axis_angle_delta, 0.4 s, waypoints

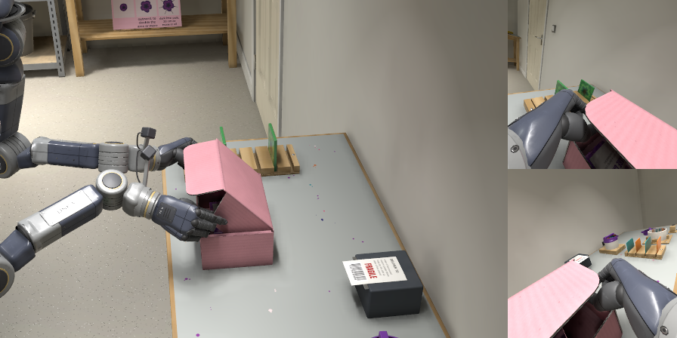R 525 -100 122, 83 25 -50, 39 -90 20, 0, tips 19 40 124, 16 53 126, 6 45 63, -10 43 56, -22 42 51. L 527 118 122, 82 -26 -51, -41 -89 -20, 0, tips 17 -39 124, 16 -53 126, 7 -45 63, -10 -43 56, -22 -42 51. Base. Camera 426 -1377 1041, 11 84 -53, 99 -13 0

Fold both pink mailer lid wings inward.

right position: 0.1 -0.3 -0.4; rotation: -0.37 0.40 0.84 0.6; gripper: 0.0; thumb: -0.3 1.6 -0.6; index: 0.3 -1.8 -0.7; middle: 0.0 0.0 0.0; ring: 0.0 0.0 0.0; little: 0.0 0.0 0.0
left position: 0.1 0.4 -0.3; rotation: 0.39 0.19 -0.90 0.5; thumb: 0.0 -1.7 -0.7; index: 0.3 1.7 -0.7; middle: 0.0 0.0 0.0; ring: 0.0 0.0 0.0; little: 0.0 0.0 0.0
base: 0.0 0.0 0.0
